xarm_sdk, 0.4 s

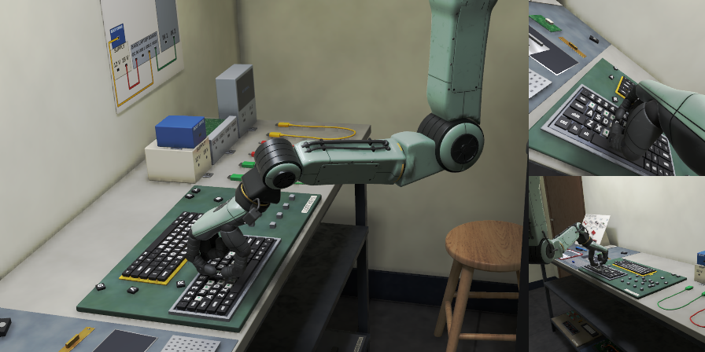R 455 273 33, 0 1 -100, 100 3 0, 3, tips 22 40 129, 24 69 131, 8 54 76, -13 51 67. Camera -204 1417 782, 40 -83 -39, -91 -41 -7
arm.set_servo_cartesian([454.8, 273.3, 33.2, 179.8, -0.4, 91.7])
arm.set_gripper_position(23)
arm.move_thumb(22.4, 39.7, 129.1)
arm.move_index(24.3, 69.3, 130.7)
arm.move_middle(8.1, 54.5, 75.7)
arm.move_ring(-13.5, 50.8, 67.3)

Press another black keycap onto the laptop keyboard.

arm.set_servo_cartesian([454.8, 273.6, 22.3, 179.9, -0.1, 91.8])
arm.set_gripper_position(0)
arm.move_thumb(23.3, 45.7, 126.0)
arm.move_index(25.3, 64.1, 128.3)
arm.move_middle(8.2, 54.5, 75.7)
arm.move_ring(-13.4, 50.4, 68.0)
